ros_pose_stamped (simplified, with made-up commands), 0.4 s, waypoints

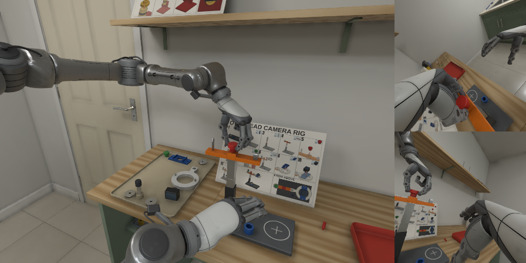R 709 78 224, 46 59 -66, 75 14 64, 104, tips 9 -10 133, 25 112 135, 6 113 135, -11 113 131. L 721 310 309, -1 1 -100, -82 57 1, 27, tips 15 -27 133, 26 -70 135, 6 -70 135, -11 -44 62. Base. Camera 640 -343 624, -5 92 -38, 100 5 -1
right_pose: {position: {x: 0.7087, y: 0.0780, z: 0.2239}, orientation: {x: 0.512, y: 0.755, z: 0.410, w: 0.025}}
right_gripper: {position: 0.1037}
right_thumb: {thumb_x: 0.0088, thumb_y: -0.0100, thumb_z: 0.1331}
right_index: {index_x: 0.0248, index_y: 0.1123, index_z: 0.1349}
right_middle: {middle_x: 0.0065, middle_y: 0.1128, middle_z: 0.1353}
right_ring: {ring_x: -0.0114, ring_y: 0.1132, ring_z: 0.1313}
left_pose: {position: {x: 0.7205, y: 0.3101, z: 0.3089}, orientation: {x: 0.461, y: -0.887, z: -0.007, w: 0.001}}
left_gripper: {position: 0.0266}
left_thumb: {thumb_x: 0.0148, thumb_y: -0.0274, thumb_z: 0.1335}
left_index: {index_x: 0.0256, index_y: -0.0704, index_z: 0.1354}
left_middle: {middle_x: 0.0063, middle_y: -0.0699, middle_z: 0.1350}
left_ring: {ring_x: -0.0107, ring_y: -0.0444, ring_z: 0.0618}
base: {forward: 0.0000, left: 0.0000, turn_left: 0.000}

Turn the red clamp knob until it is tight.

right_pose: {position: {x: 0.7088, y: 0.0781, z: 0.2240}, orientation: {x: 0.512, y: 0.755, z: 0.410, w: 0.024}}
right_thumb: {thumb_x: 0.0088, thumb_y: -0.0099, thumb_z: 0.1331}
right_index: {index_x: 0.0249, index_y: 0.1122, index_z: 0.1349}
right_middle: {middle_x: 0.0065, middle_y: 0.1127, middle_z: 0.1354}
right_ring: {ring_x: -0.0114, ring_y: 0.1130, ring_z: 0.1314}
left_pose: {position: {x: 0.7213, y: 0.3101, z: 0.3092}, orientation: {x: 0.049, y: -0.999, z: 0.001, w: 0.001}}
left_gripper: {position: 0.0116}
left_thumb: {thumb_x: 0.0147, thumb_y: -0.0353, thumb_z: 0.1316}
left_index: {index_x: 0.0248, index_y: -0.0643, index_z: 0.1340}
left_middle: {middle_x: 0.0065, middle_y: -0.0635, middle_z: 0.1331}
left_ring: {ring_x: -0.0107, ring_y: -0.0458, ring_z: 0.0608}
base: {forward: 0.0000, left: 0.0001, turn_left: 0.000}
